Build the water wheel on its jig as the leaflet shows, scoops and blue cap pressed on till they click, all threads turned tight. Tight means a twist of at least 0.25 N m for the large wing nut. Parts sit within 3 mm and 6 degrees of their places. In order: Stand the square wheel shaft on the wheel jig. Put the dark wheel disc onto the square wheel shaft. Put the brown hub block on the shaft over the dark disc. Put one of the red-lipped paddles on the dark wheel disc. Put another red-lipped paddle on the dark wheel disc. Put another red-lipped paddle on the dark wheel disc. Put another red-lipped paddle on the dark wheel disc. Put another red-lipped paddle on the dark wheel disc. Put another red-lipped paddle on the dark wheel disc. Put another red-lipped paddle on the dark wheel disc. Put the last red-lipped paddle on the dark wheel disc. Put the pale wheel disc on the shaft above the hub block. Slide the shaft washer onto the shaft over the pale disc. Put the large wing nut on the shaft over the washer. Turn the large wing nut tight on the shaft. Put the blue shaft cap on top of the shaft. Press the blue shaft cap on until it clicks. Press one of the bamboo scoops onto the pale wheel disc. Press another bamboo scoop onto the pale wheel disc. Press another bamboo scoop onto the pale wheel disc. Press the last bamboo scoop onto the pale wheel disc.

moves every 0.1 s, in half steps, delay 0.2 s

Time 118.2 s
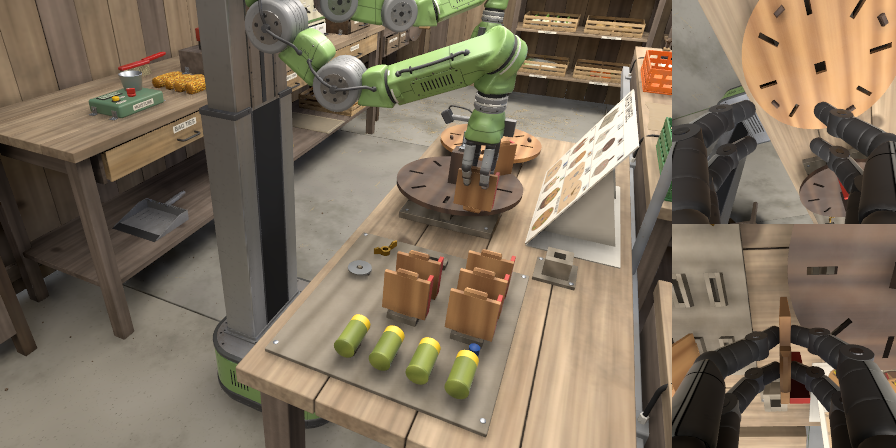C531 R575612488500600499545501589001t518493646i518509646m482509646r482492646e502570509 L607596629490599491569500427050t518533647i518467647m482467647r482533647e540551617

R570496580
R567498575501500498500
R559500568
R545502551
R528502532
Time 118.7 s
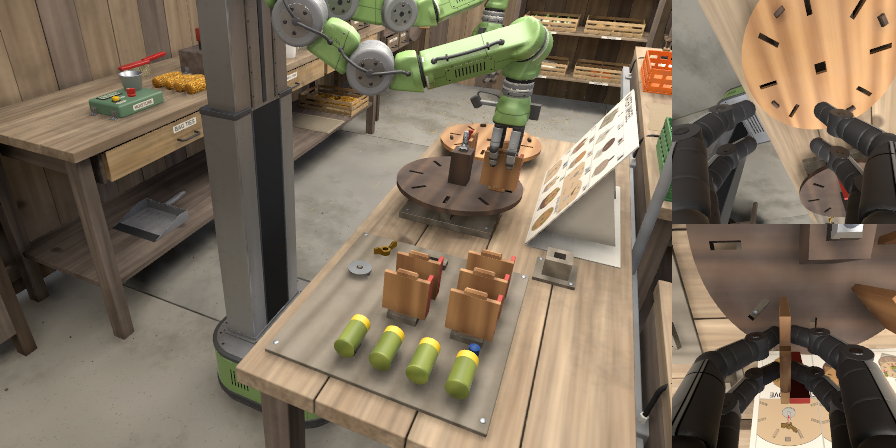C531 R594612510499600500545501590001t518493646i518509646m482509646r482492646e517564516 L607597629490599491569500427050t518533647i518467647m482467647r482533647e539551617

R513500513
hold
hold
R496500499501500498500
hold
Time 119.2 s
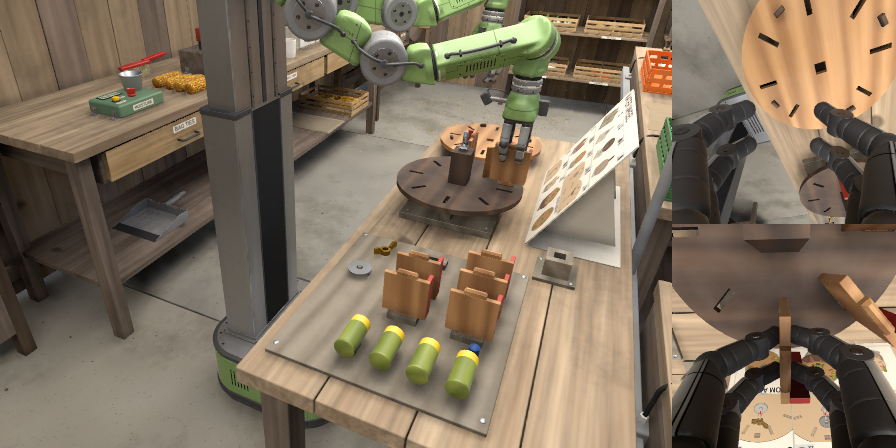C531 R600613516500600500545500590001t518493646i518509646m482509646r482492646e523560519 L607596629490599491569500427050t518533647i518467647m482467647r482533647e539551617

hold
hold
hold
R495498497
hold
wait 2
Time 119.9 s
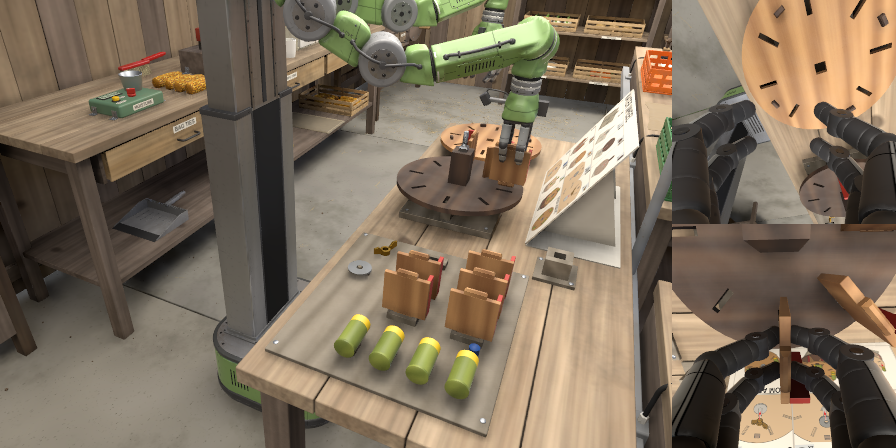C531 R600613516501600500545499590001t518493646i518509646m482509646r482492646e522560519 L607597629490599491569500427050t518533647i518467647m482467647r482533647e539551617

R497504497502496500500
R497512497502494500500
R498514499502496500500
R498512499
R496508499
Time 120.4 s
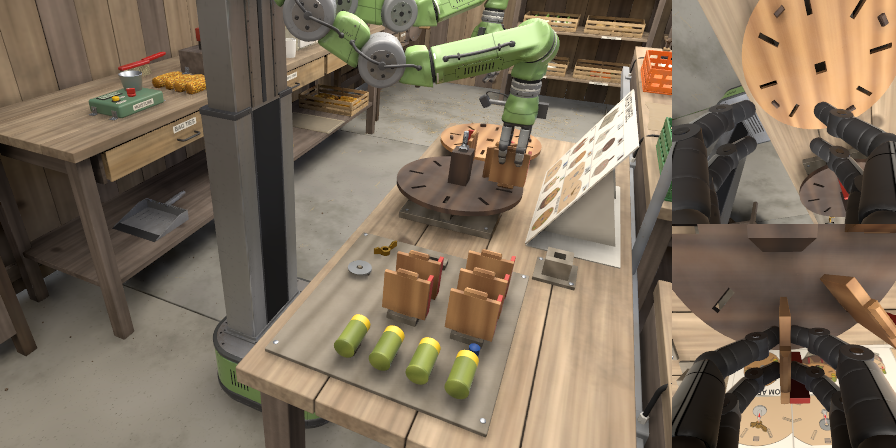C531 R600615516501600501542498591001t518493646i518509646m482509646r482492646e522561518 L607597629490599491569500427050t518533647i518467647m482467647r482533647e539551617

R496508499
R496510499
R498510499
R498506499
hold
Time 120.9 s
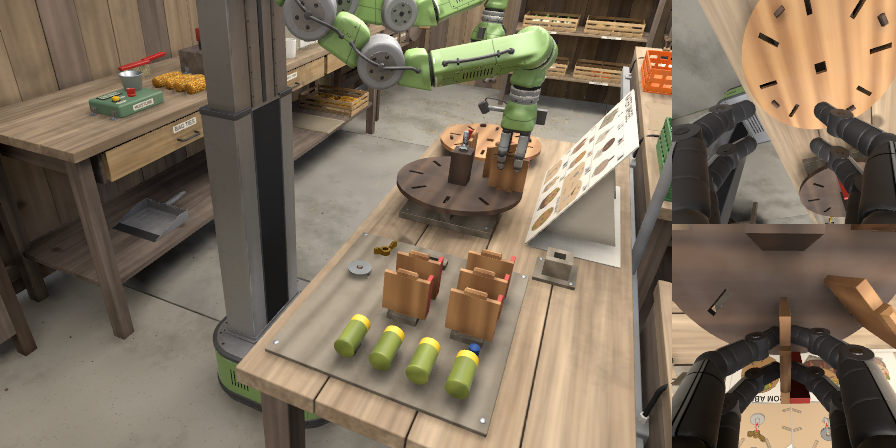C531 R600618516501600502542498591001t518493646i518509646m482509646r482492646e522561518 L607596629490599491569500427050t518533647i518467647m482467647r482533647e539551617

hold
Rt500516491i500475486m500475486r500524487
Rt501500500i500499500m500499500r500501500
Rt500499500i500501500m500501500r500499500
Rt500499500i500501500m500501500r500499500
Rt500499499i500501499m500501499r500499499
Rt500498499i500502499m500502499r500498499
Rt500493500i500506500m500506500r500494500
Rr500494501
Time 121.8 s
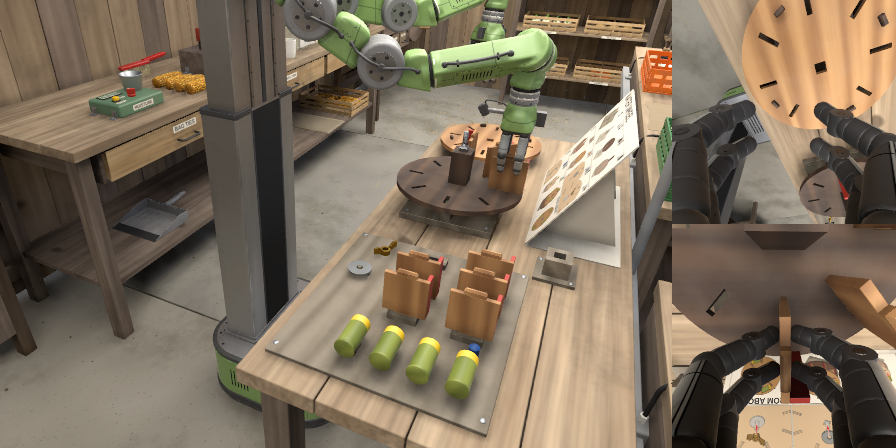C531 R600618516501600502542498591007t518490646i518512646m482511646r482489646e522561518 L607597629490599491569500427050t518533647i518467647m482467647r482533647e539551617

Rt500496501i500503501
hold
R498490500
R498474500
R496458499
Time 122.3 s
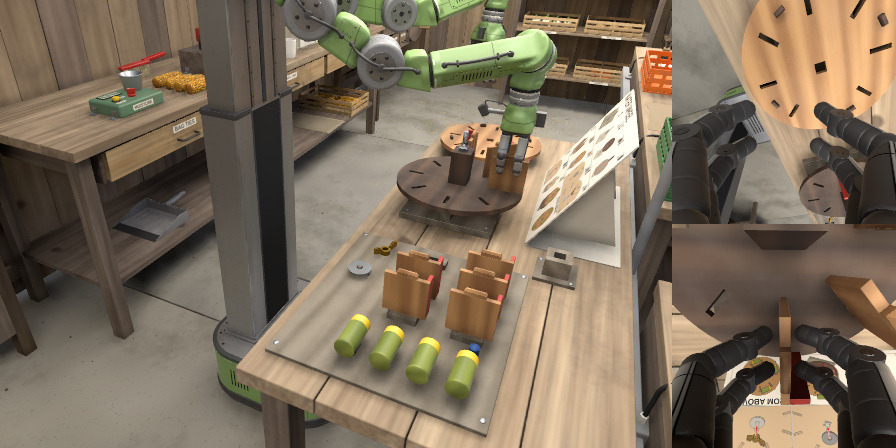C531 R600618516501600502542498591019t518483646i518517647m482517646r482483647e522561518 L607596629490599491569500427050t518533647i518467647m482467647r482533647e539551617

R496448499
R494450491t500496500i500504500m500504500r500496500
R491462480
R483478461m500503500
R473488437
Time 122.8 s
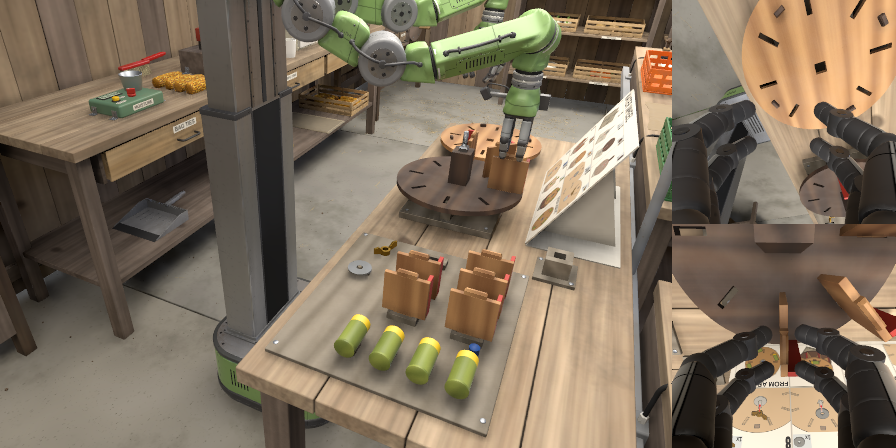C531 R599607515502600502542498591022t518481647i518519647m482519646r482481647e522559518 L607596629490599491569500427050t518533647i518467647m482467647r482533647e539551617

R466496418500502500500
R461502406
R458508401499502502500
R458512401
R461514402
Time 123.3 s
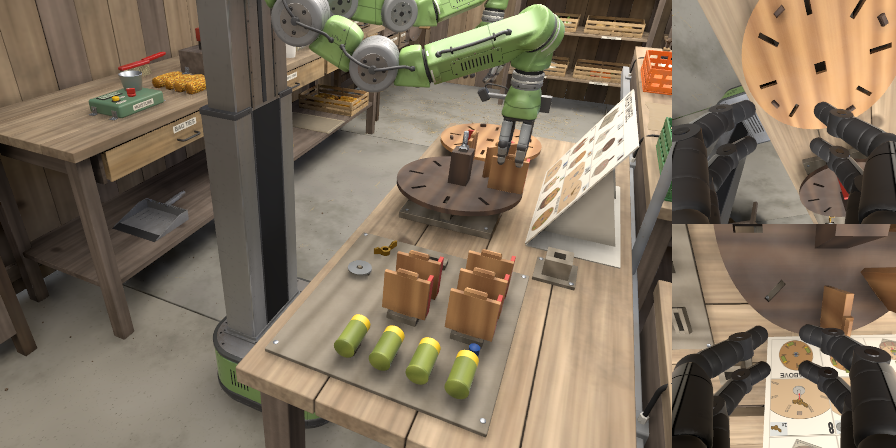C531 R593605498502600502543498590026t518479647i518521647m482521646r482479647e518561511 L607596629490599491569500427050t518533647i518467647m482467647r482533647e539551617

R461516402
R459520403
R459520403498502500500
R461520402
R461522404
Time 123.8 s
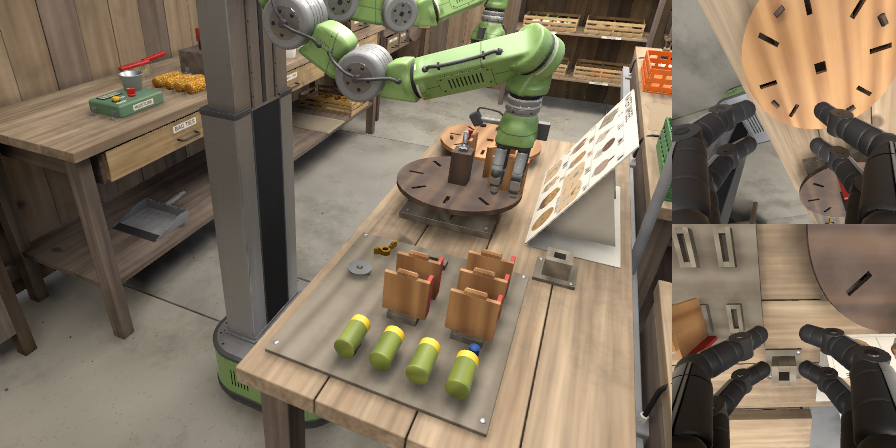C531 R582610471500600502543498590026t518479647i518521647m482521646r482479647e513563500 L607596629490599491569500427050t518533647i518467647m482467647r482533647e540551617

R462520408
R464520416
R471518429496502501500
R478514450
R485506473498500499500
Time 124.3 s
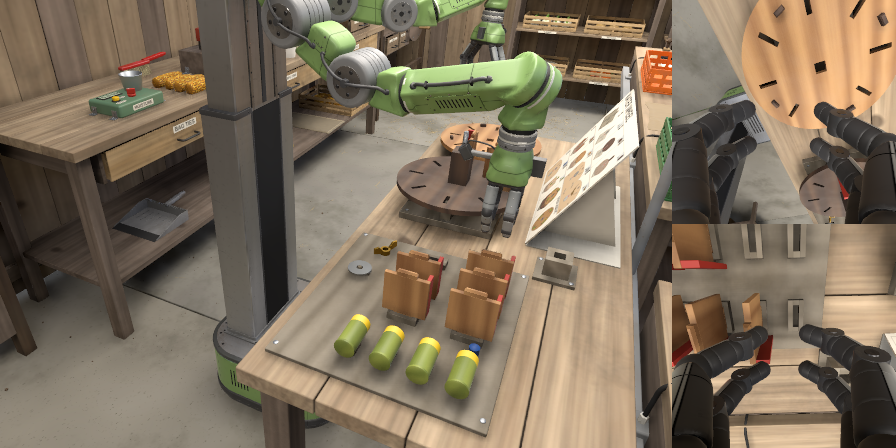C531 R573616445500600501544499590026t518479647i518521647m482521646r482479647e510562489 L607596629490599491569500427050t518533647i518467647m482467647r482533647e539551617

R493500489
hold
hold
hold
hold
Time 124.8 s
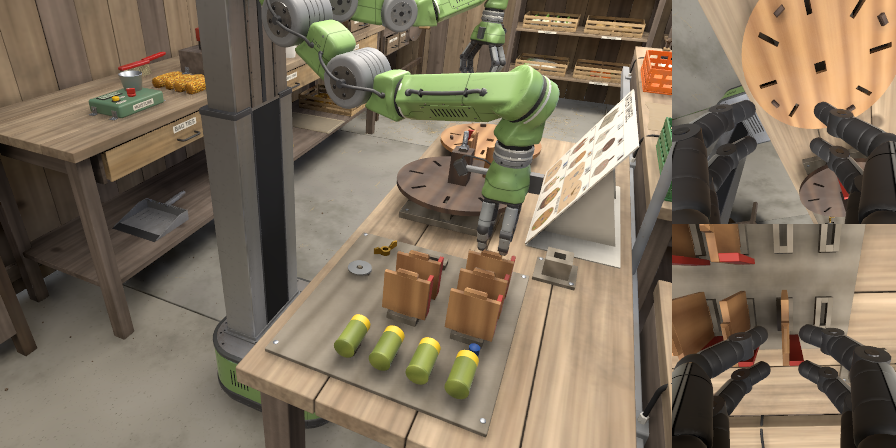C531 R570618438500600500544500590026t518479647i518521647m482521646r482479647e509561486 L607596629490599491569500427050t518533647i518467647m482467647r482533647e539551617

hold
R499500502
hold
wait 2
R497514503t500504500i500495500m500495500r500505500
R496530501t500508497i500488496m500489496r500512496
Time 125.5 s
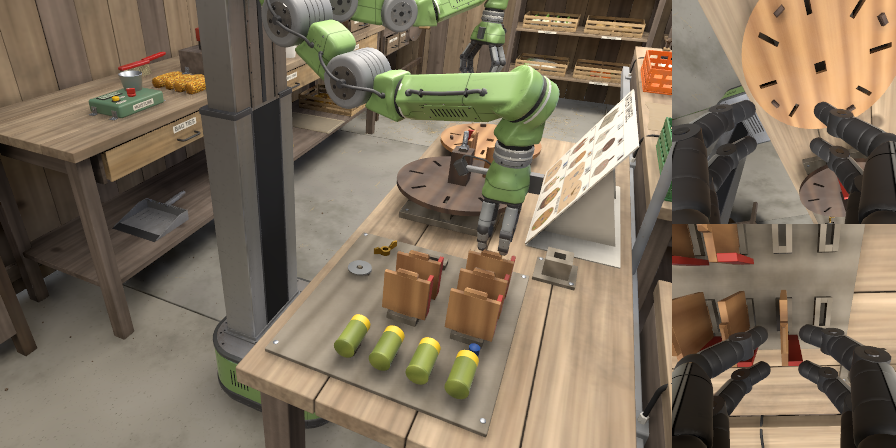C531 R570618438500600500544500590026t518479647i518521647m482521646r482479647e509561486 L607596629490599491569500427050t518533647i518467647m482467647r482533647e539551617

R496542501t500501500i500498500m500499500r500502500
R498544500t500504499i500494498m500494498r500506498
R498542500500500500500t500512496i500483493m500483494r500517493
R498534500t500501500i500499500m500499500r500501500
R496520501t500495502i500507503m500506503r500493503
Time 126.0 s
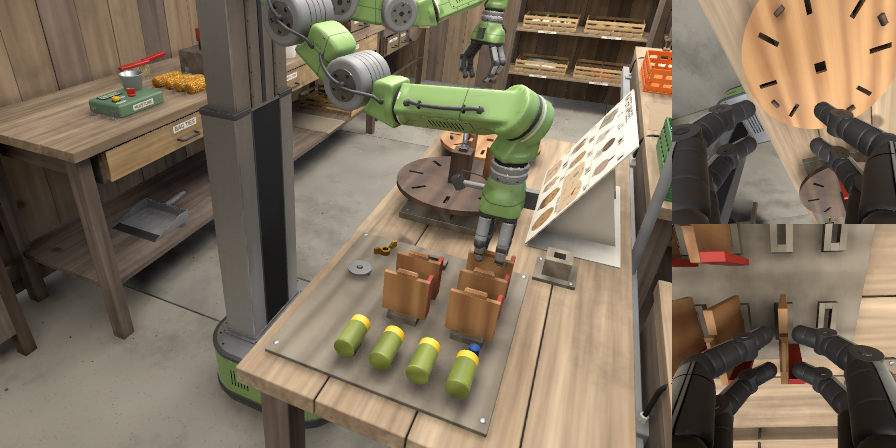C531 R570627438500600500544500590015t518484646i518515645m482515645r482486645e509562486 L607596629490599491569500427050t518533647i518467647m482467647r482533647e539551617

Rt500494503i500509504m500508504r500492504
Ri500506502m500505502r500495502
Rt500502500i500498500m500498500r500502500
R498498500t500506500i500494500m500494500r500506500
Rt500506500
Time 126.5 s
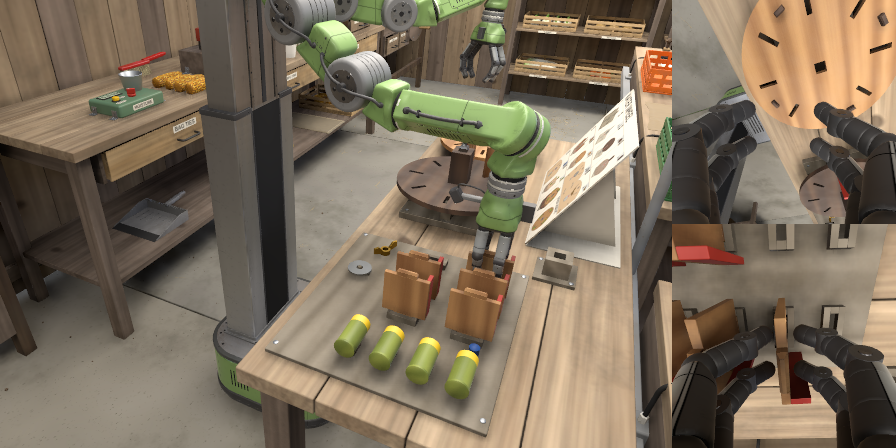C531 R570632438500600500544500590018t518483647i518517647m482517647r482483647e509563486 L607596629490599491569500427050t518533647i518467647m482467647r482533647e540551617

Rt500505500i500495500m500494500r500506500
Rt500506500i500494500m500494500r500506500
Rt500501499i500499499m500496499r500504499
Rt500513493i500481490m500481490r500519490
Rt500524485i500465477m500465477r500535477
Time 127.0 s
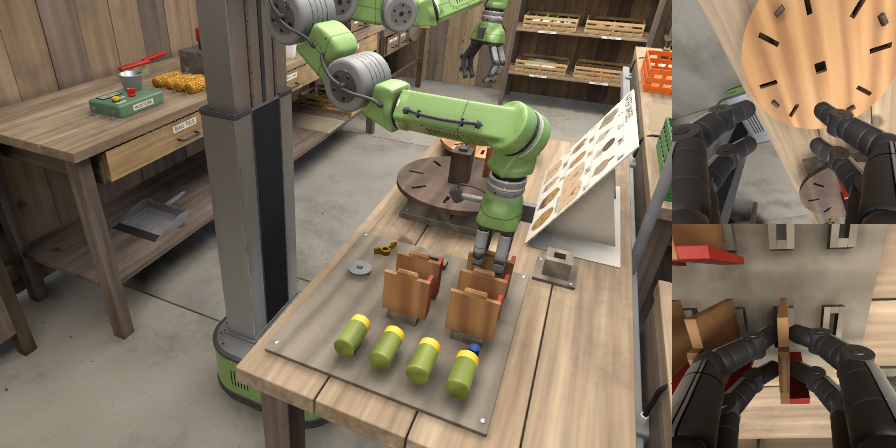C531 R570632438500600500544500590006t518490647i518511647m482511648r482489648e509563486 L607596629490599491569500427050t518533647i518467647m482467647r482533647e539551617

Rt500532479i500456466m500456465r500544465
Ri500457467
hold
Rr500542467
Rt500530480
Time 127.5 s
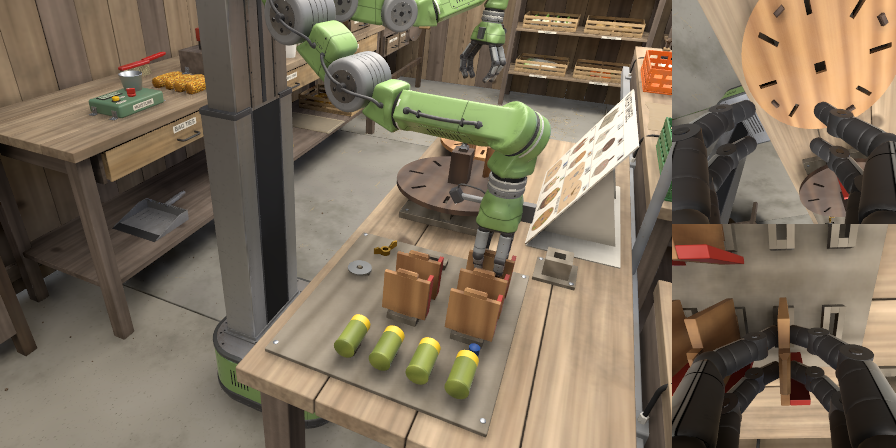C531 R570632438500600500544500590001t518492646i518509646m482509646r482492646e509563486 L607596629490599491569500427050t518533647i518467647m482467647r482533647e539551617

R498496500
R498490500
R498484500
R498480500
R499478502
R497474507500504500500
R499472515500508500500
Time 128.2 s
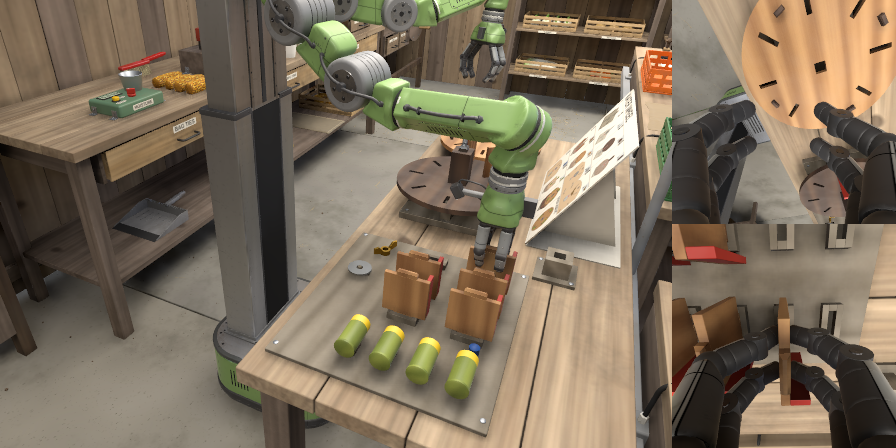C531 R570629438500600500544500590001t518492645i518509646m482509646r482492646e509562486 L607596629490599491569500427050t518533647i518467647m482467647r482533647e539551617

R508466533500516500500
R511464557500522500500
R516462576500528500500
R519466590502532500500
R521472598502532500500
